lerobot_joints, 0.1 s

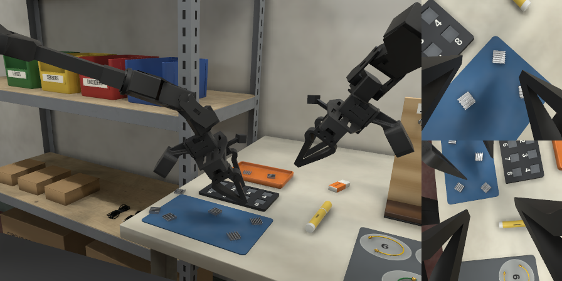R joints 28 15 99 34 52 104, 434 -167 142, 6 54 -84, 100 -8 2, 52. L joints 53 44 66 11 40 155, 424 -54 62, 21 -49 -85, -94 -33 -5, 66. Camera -176 -216 341, 90 33 -28, 35 -94 2
{"right_j1.pos": 28.1, "right_j2.pos": 15.1, "right_j3.pos": 98.5, "right_j4.pos": 34.5, "right_j5.pos": 51.9, "right_j6.pos": 104.3, "right_grip.pos": 79, "left_j1.pos": 52.9, "left_j2.pos": 43.7, "left_j3.pos": 66.0, "left_j4.pos": 11.2, "left_j5.pos": 39.5, "left_j6.pos": 154.9, "left_grip.pos": 100}

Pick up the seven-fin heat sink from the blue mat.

{"right_j1.pos": 27.5, "right_j2.pos": 16.4, "right_j3.pos": 99.1, "right_j4.pos": 36.6, "right_j5.pos": 49.0, "right_j6.pos": 105.6, "right_grip.pos": 79, "left_j1.pos": 54.2, "left_j2.pos": 44.7, "left_j3.pos": 66.7, "left_j4.pos": 7.8, "left_j5.pos": 35.6, "left_j6.pos": 164.7, "left_grip.pos": 100}
